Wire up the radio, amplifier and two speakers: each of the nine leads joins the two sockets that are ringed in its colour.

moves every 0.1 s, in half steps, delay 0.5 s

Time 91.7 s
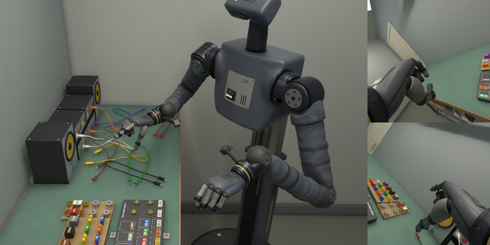C529 R448679540446571455445429455072t515488623i515606624m506543575r490540567l478539560e515673648 L514664429456582464563557552010t518470606i518435608m507457574r490460566l479461559e615684474

Re543520462
hold
hold
hold
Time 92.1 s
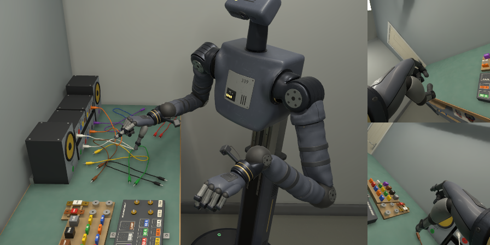C529 R448679540446571455445429455072t515488623i515606624m506543575r490540567l478539560e528680640 L514664429456582464563557552010t518470606i518435608m507457574r490460566l479461559e615684474

R495506524502506498500t500505501i500496501
R488512550503512495500t500512502i500489502
R484518579504520491500t500513501i500488501
R479522601505526487500t500511498i500487495
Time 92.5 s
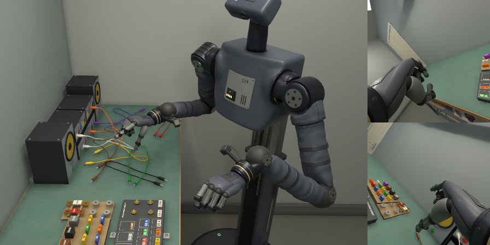C529 R448679540446571455446429455072t515488623i515606624m506543575r490540567l478539560e534683635 L515664429456582464563557552010t518470606i518435608m507457574r490460566l479461559e615685474

R477526611507528484500t500510492i500489490
R475528614507528484500t500512485i501487483
R473528614505530485500t501510485i501489487
R473528614505530485500t501511490i501490493
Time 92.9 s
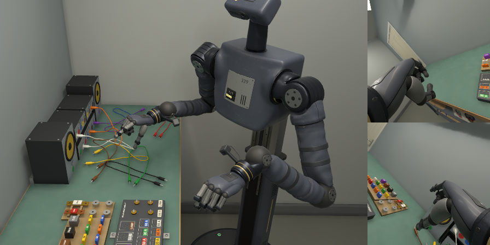C529 R446681547445573459441431457059t515496625i515597626m506543575r490540567l478539560e538680639 L514664429456582464563557552010t518470606i518435608m507457574r490460566l479461559e615685474

R473528614503530485500t501512495i501490498
R474528616503530485500i501490500
R478528615503530483500t501509499i501495500
R480528615501530484500t500502500i500499500
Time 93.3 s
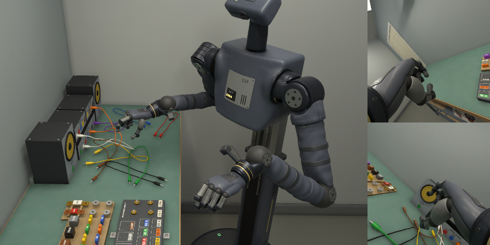C529 R441687572447581474426441469034t516512614i516579611m506543575r490540567l478539560e546674645 L514664429455582464563557552010t518470606i518435608m507457574r490460566l479461559e615685474

R486528617499532484500t500502498i501494497m500500498r500501498l501500499e506478519
R493528618499532484500t500497500i500498500m500501500r500500499l501500500
R501528618499530484500t501502500
R507528617497530484500t501510497i501492497m500500499r500500499l500500499
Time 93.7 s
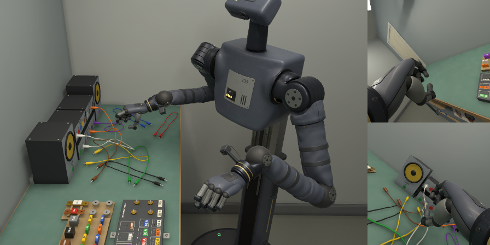C529 R436693598452587487414451485015t517525606i517567608m506543575r490540567l478539560e549669650 L515664429455582464563557552010t518470606i518435608m507457574r490460566l479461559e615685474

R517528617495532485500t500502500i500501500m500499500r500500501l500500501
R523528616495532485500t500499501m500500501r500500501l500500501e517490503
R527528615495530485500i499505502m500500501l500500501e517498494
R529526615493530487500t500499501e513510485
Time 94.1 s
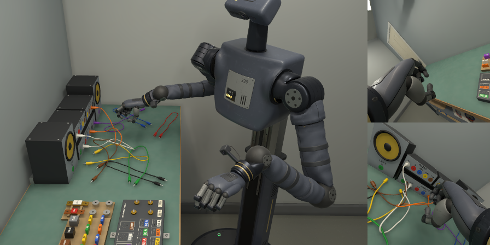C529 R434699621461592494408461504011t517527605i518563606m506543573r490540565l479539559e550665653 L514664429456582464563557552010t518470606i518435608m507457574r490460566l479461559e615685474

R531528616491532488500e507516484
R531528616491532486500e497516488
R531528616491530486500e490504500
R531528614489530488500e484492514
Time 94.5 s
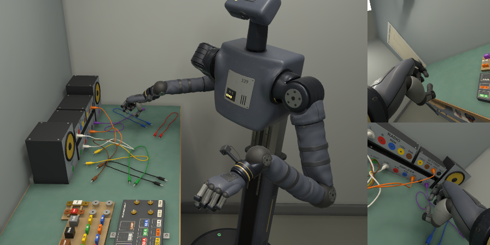C529 R438706650472596499408474530009t518530606i518564607m506543574r490540566l479539560e554660655 L514664429456582464563557552010t518470606i518435608m507457574r490460566l479461559e615685474

R531526614490530490500e477504507
R529524608490530490500e470510504
R522522585492524491500
R515514558495516495500
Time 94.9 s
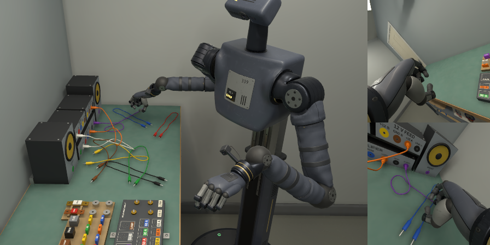C529 R445712676482598497416486552010t518529607i518565607m506543574r490540566l479539560e554662654 L515664429455582464563558552010t518470606i518435608m507457574r490460566l479461559e615685474

R508506529
R502500510
hold
hold
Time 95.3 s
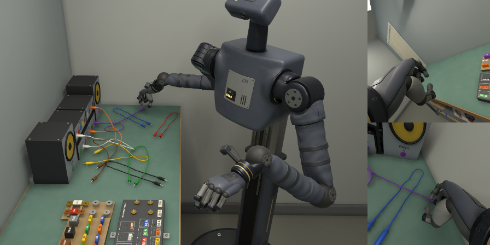C529 R451717697488599492427497568010t518529607i518565607m506543574r490540566l479539560e550663655 L515664429456582464563557552010t518470606i518435608m507457574r490460566l479461559e615685474

hold
R502502498500502500500
R494506501
R483516506
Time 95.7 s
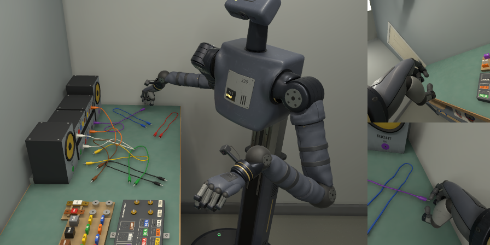C529 R453719705489599490432500573010t518529607i518565607m506543574r490540566l479539560e547662657 L515664429456582464563557552010t518470606i518435608m507457574r490460566l479461559e615685474

R473528510
R468540513
R473544510
R485540505
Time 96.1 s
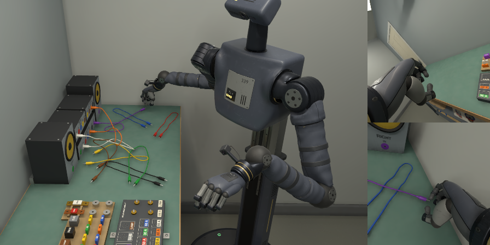C529 R453720705489599490433500574010t518529607i518565607m506543574r490540566l479539560e546662657 L515664429456582464563558552010t518470606i518435608m507457574r490460566l479461559e615685474

R497526503
R500510500
hold
hold
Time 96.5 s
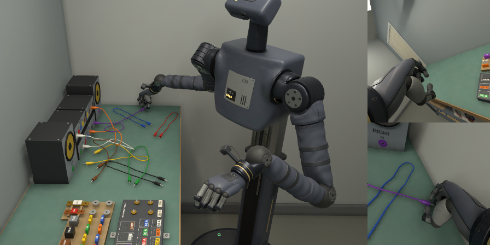C529 R447728707489599490433500574010t518529607i518565607m506543574r490540566l479539560e538665657 L514664429456582464563557552010t518470606i518435608m507457574r490460566l479461559e615685474

hold
Rt500505500i501496500
hold
Ri501495500
